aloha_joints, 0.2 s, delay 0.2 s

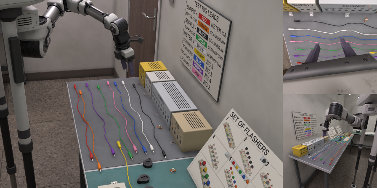R joints -50 106 88 129 -90 -77 -75, 649 -107 213, 24 -3 -97, -10 -99 1, 64. Torso joints 677. Base. Camera -253 -1430 946, 53 71 -47, 82 -58 5
[-0.873, 1.858, 1.544, 2.249, -1.579, -1.338, -1.305, 0.58, 0.677, 0.000, 0.000, 0.000]

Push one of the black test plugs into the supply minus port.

[-0.885, 1.826, 1.643, 2.118, -1.565, -1.349, -1.449, 0.17, 0.676, 0.000, 0.000, 0.000]
